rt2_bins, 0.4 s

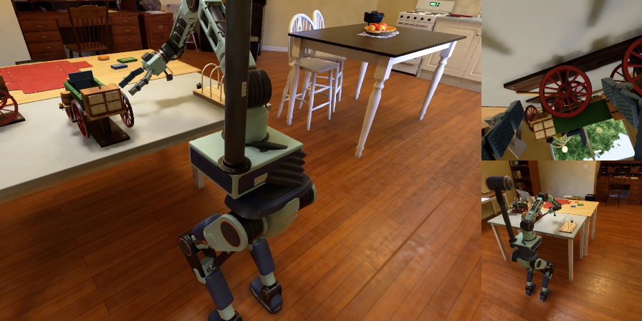R 611 138 915, 3 86 -52, -100 7 6, 115. Base. Camera -563 545 1320, 63 -56 -54, -65 -76 3

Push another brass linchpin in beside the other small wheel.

0 125 52 137 83 171 79 117 128 128 128
